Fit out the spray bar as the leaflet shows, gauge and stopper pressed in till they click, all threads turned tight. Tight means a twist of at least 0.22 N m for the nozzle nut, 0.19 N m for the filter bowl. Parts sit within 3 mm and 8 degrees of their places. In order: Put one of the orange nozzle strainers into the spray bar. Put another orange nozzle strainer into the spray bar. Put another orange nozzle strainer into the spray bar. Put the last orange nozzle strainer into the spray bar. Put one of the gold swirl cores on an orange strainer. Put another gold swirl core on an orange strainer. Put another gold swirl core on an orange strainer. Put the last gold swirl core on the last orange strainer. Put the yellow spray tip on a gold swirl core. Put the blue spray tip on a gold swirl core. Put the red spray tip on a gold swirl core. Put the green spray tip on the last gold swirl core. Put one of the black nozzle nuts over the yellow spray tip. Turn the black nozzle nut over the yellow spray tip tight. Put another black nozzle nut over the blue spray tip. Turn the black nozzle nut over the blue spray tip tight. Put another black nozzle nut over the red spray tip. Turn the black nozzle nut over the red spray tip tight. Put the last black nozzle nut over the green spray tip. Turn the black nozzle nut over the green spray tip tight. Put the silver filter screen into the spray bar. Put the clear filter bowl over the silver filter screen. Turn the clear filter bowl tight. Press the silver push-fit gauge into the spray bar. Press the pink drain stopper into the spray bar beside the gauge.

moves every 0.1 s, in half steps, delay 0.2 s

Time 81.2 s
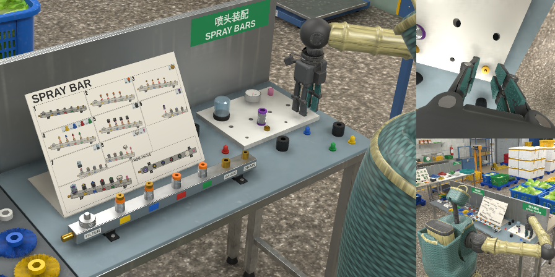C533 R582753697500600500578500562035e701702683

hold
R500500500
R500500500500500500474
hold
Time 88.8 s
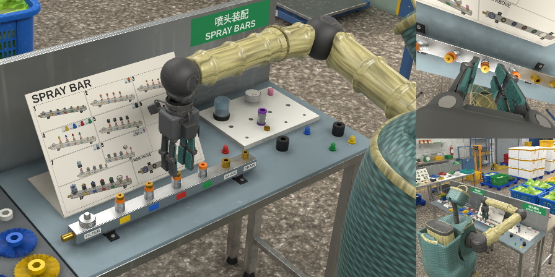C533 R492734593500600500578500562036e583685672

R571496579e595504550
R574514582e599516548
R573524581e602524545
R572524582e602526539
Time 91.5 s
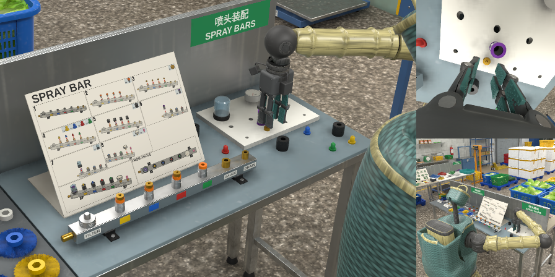C533 R555748672500600500578500562036e673699691

hold
hold
R501512499
R501524499
R500532497
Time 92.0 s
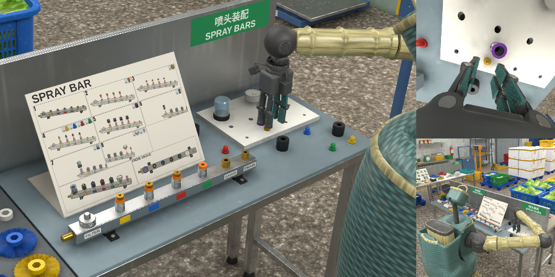C533 R555748671500600500578500562036e673699691

R499534499
R499524499
R500512500501500501500e503512500
hold
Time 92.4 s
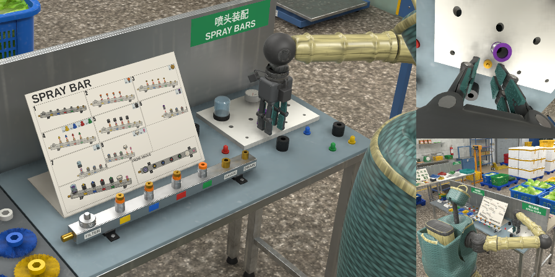C533 R555754671500600500578500562035e673701691

hold
hold
R499500499500500500477
hold
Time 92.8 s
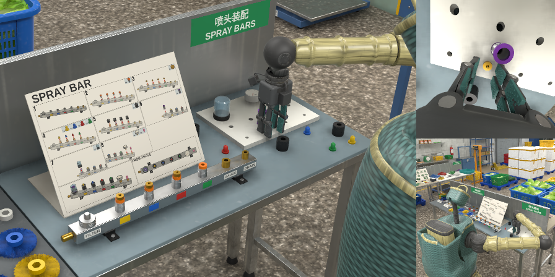C533 R555756671500600500578500562036e674702691

hold
hold
hold
hold
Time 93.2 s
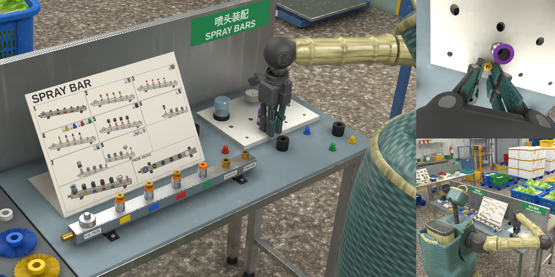C533 R555756671500600500578500562017e674702691

R500494497500500500494
R500484497
R492474491
R480468474
R462466453e451488507
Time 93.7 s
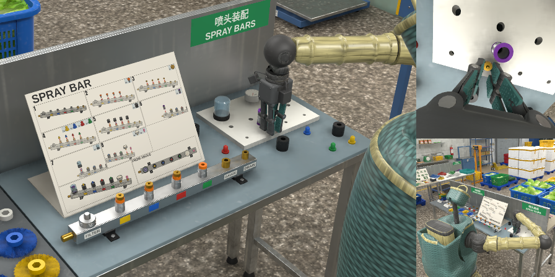C533 R555754671500600500578500562017e674702691

R446470431e428488509
R437474417e411484507
R432478413e405486504
R431478412e401486500
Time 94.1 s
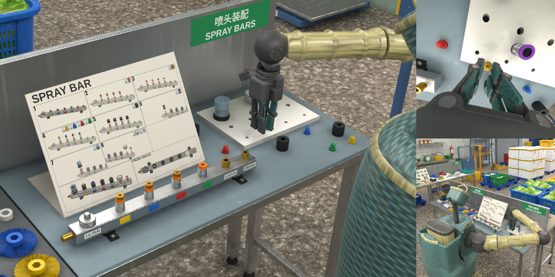C533 R546747660500600500578500562017e664699692

R431480412e398482495
R432480413e399482491
R432480413e396482485
R432480413e398482482
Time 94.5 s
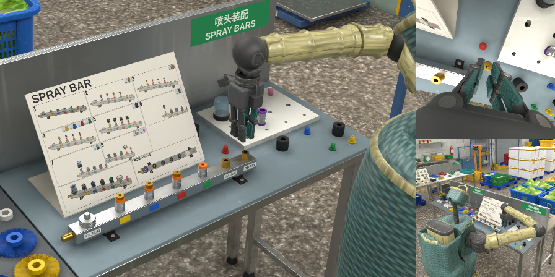C533 R531743641500600501578500562017e642695692

R432480411e395486477
R434480415e399484472
R437482420e409482470
R446484431e423486472
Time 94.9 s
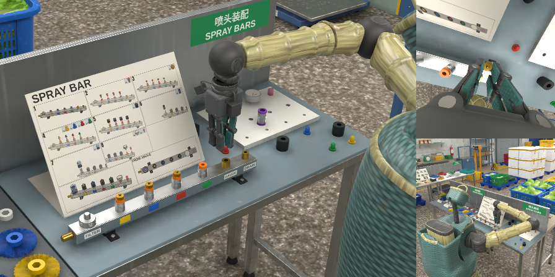C533 R517738622500600501578500562017e619691688

R460488449e441494477
R475492467e465492485
R489498485e485494492
R497498495e494502498
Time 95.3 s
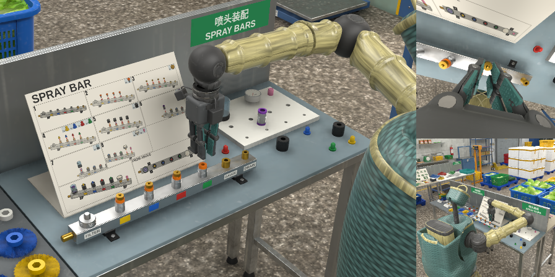C533 R506735609500600501578500562017e602688682

Re500500500
hold
hold
hold
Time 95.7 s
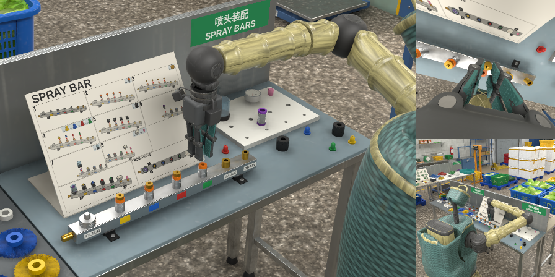C533 R505735608500600500578500562017e600688681

hold
R505502491
R512504484
R517506475e496506499
R520508472
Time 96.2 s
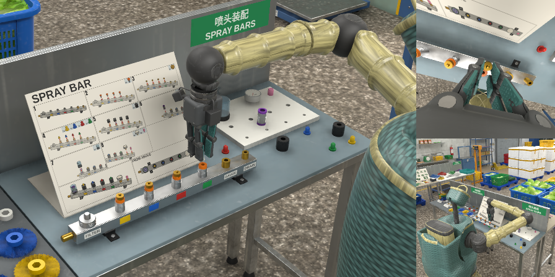C533 R506736608500600500578500562017e600687681

R514508478
R508506488
R502508494
R501512499
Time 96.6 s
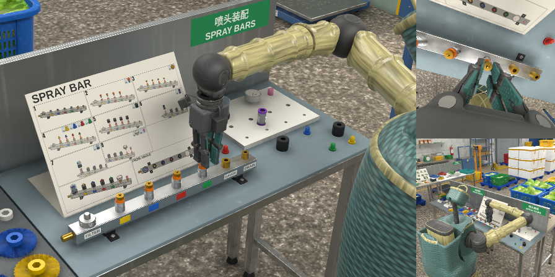C533 R509737603500600501578500562017e599688681

R500514500
R500514500
hold
hold
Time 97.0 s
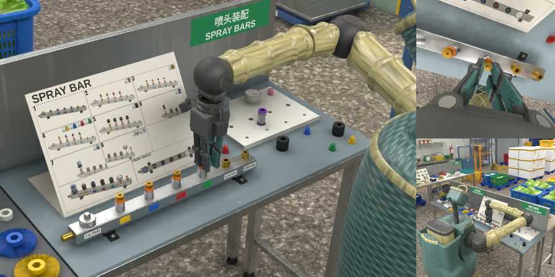C533 R510739602500600500578500562017e599689681

hold
R500500500500500500519
hold
hold
hold
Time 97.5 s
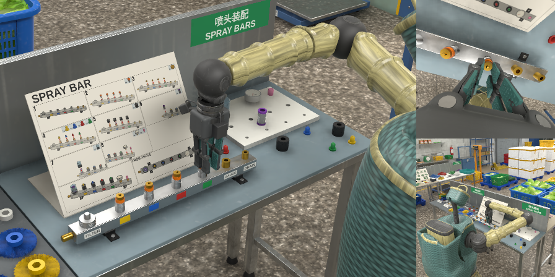C533 R510740602500600500578500562017e599689681

R499498499
R499494499
R500488500e500500500
R500478500e500498500
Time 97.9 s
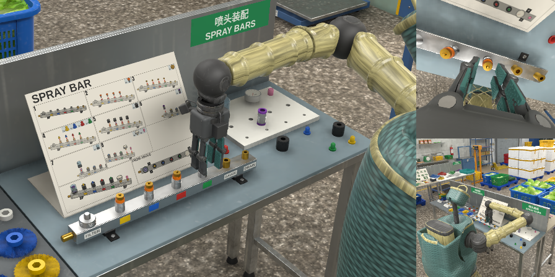C533 R509740602500600500578500562036e599689681

R504468504
R513458509
R531462525e539484513
R554480548e568500526
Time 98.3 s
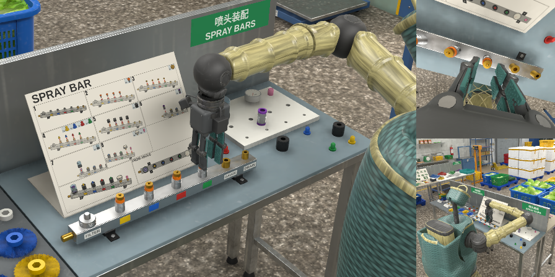C533 R510736603500600500578500562036e600688681

R573502562e593514534
R583514563e603516532
R587518561e611516529
R590518558e615518524
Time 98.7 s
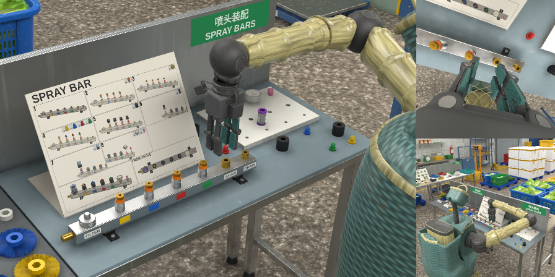C533 R520731612499600500578500562036e614687686

R591518557e614522519
R593518555e615520512
R591516554e622516507
R591516554e625518501
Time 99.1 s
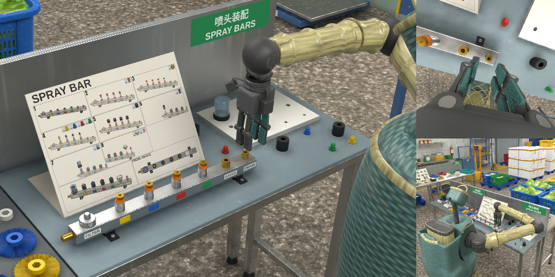C533 R540735624499600500578501562036e638691691

R593518555e621522493
R594518554e622522486
R592518553e623518478
R592516553e624518471
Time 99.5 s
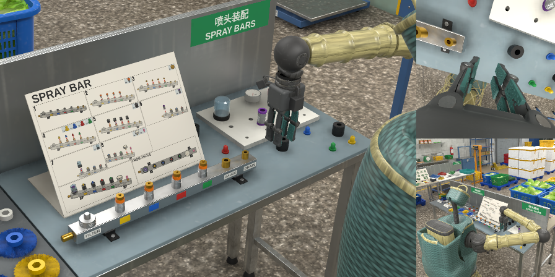C533 R560739636499600500578501562036e666695691

R592518553
R594518554
R594518554
R592516553
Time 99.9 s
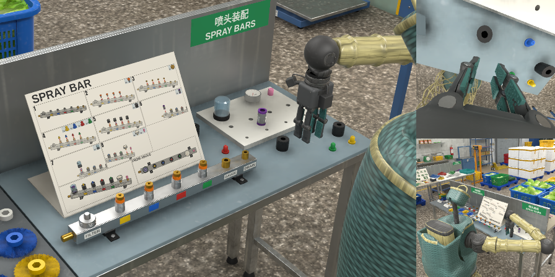C533 R580743647499600500578501562036e693699685

R588516551
R585516549
R572514542
R553508531
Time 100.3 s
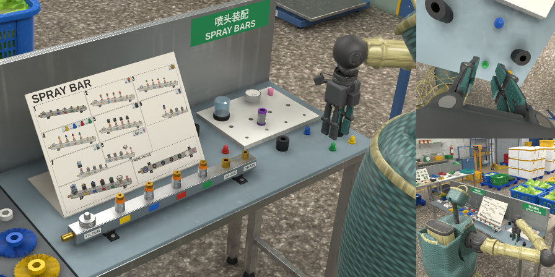C533 R600747659499600500578501562036e719702673

R532504518
R515502508
R504502504
R500500500
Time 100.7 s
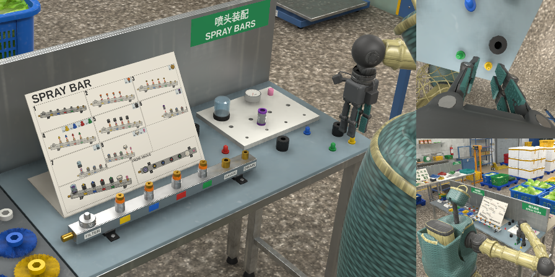C533 R612749666499600500578501562036e732704664

hold
hold
hold
R497512500
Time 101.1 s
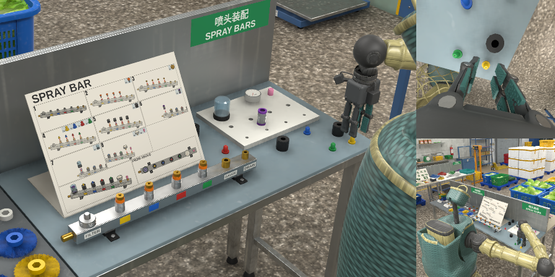C533 R613750666499600500578500562036e733704663

R497526503
R497536503
R499536501
R499526499
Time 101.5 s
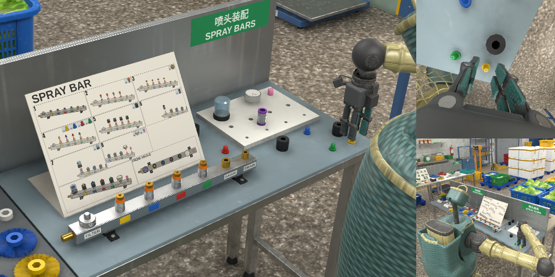C533 R613753667500600500578500562036e733704664

R500512500
hold
hold
R499500499500500500471
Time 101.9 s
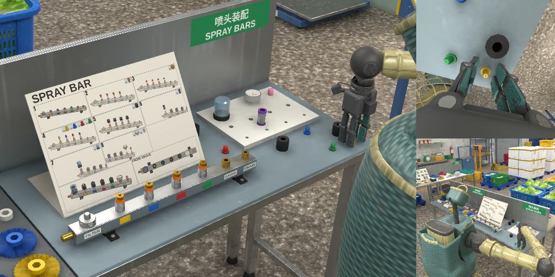C533 R613758667500600500578500562036e733705663

hold
hold
hold
R499498499500500500497
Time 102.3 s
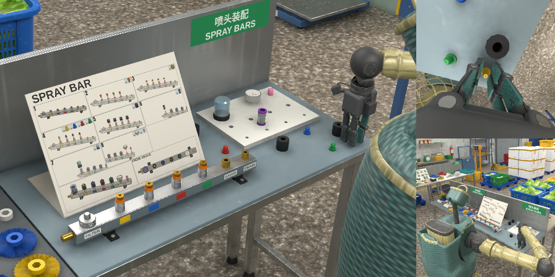C533 R613758667500600500578500562009e733705663

hold
hold
R501496499
R501488499
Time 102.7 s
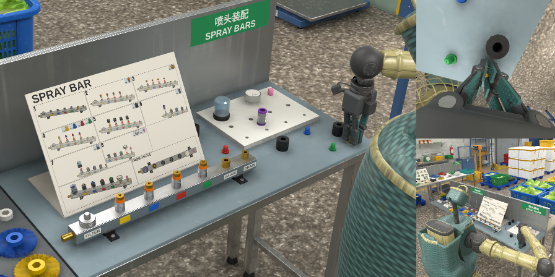C533 R613758667500600500578500562006e733705663

R499470499
R499450499
R494424498
R488404492
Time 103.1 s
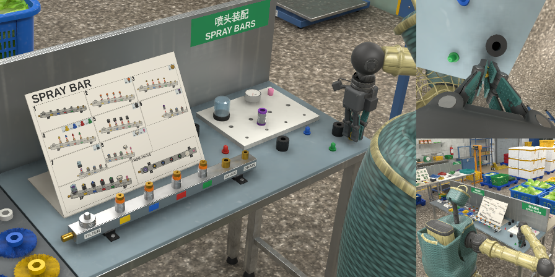C533 R613754667499600500578500562006e733705663

R471400482
R453408472e435478546
R430428462e413474556
R415452451e396472560
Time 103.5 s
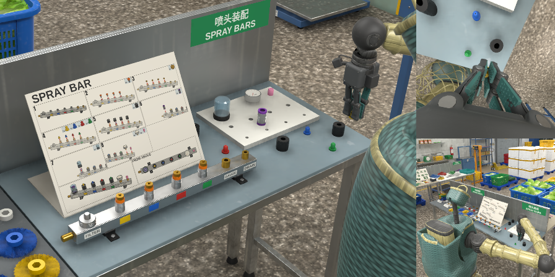C533 R609734664499600501578500562006e728702667

R406470446e386476559
R403482443
R402490445
R402490445
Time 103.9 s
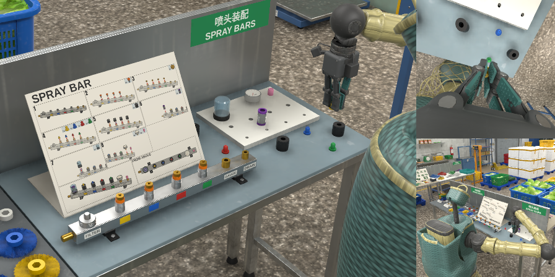C533 R591725654500600500578500562006e707696679

R403490444e373478532
R403488444e375480526
R403490444e372480518
R403488444e376474510
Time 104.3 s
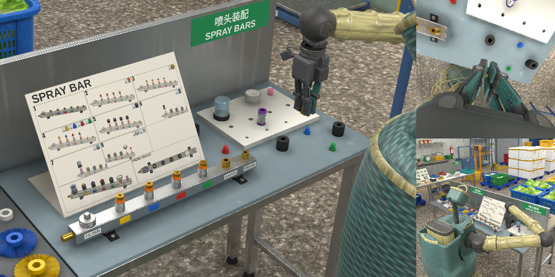C533 R570722643500600500578499562006e680690688

R403490444e377476503
R402490445e375478496
R402490445e379480492
R402488445e384478486
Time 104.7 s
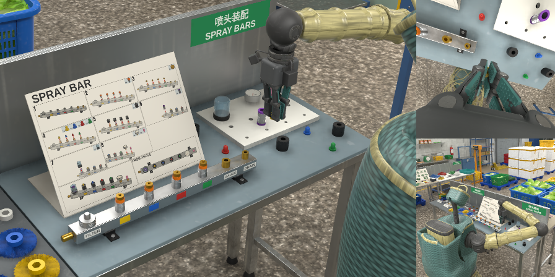C533 R549720631500600500578499562006e653685691

R405488445e385482479
R405490445e389484474
R402490445e391484470
R402490445e393482464
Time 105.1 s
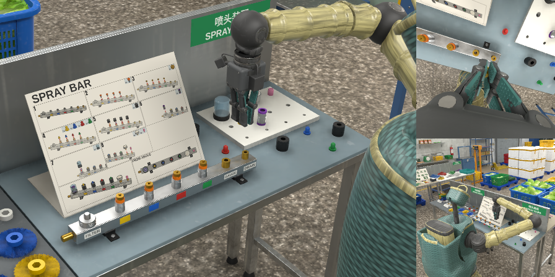C533 R528718619501600500578499562006e627681688

R405490445e397484459
R405490445e401486455
R403490446e402488451
R403490446e408488447
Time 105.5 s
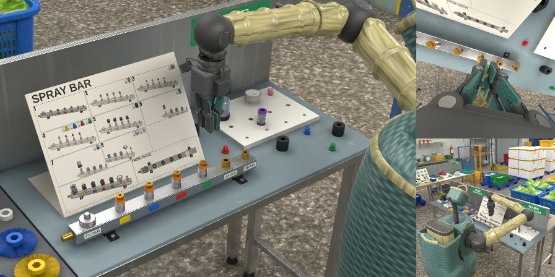C533 R507716607501600500578499562006e603677680

R403490446e413484444
R403488446e413486439
R402488448e415490436
R405490448e418492433
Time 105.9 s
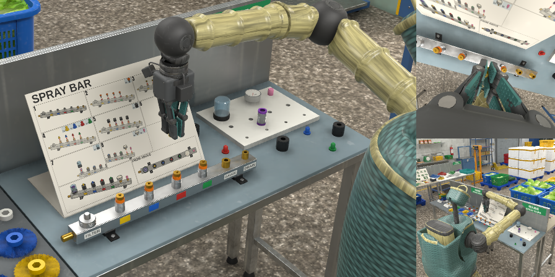C533 R486714596501600500578499562006e582674669

R405490448e422490428
R403488446e426490424
R402488448e426494418
R402488448e427498414
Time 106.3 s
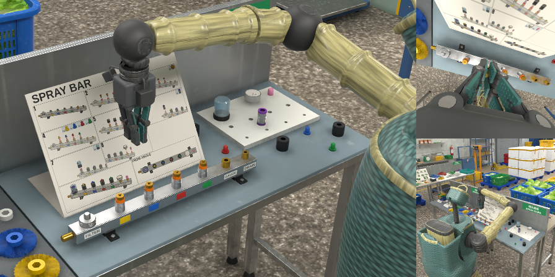C533 R465711584501600500578499562006e564672654

R402490448e429498408
R405490448e435494402
R415488451e445492406
R430486459e454496416
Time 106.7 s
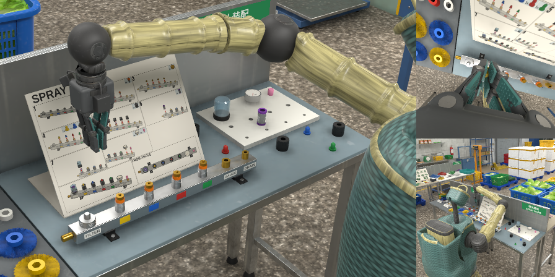C533 R444709572501600500578499562006e547671634

R458490478e474496451
hold
hold
hold
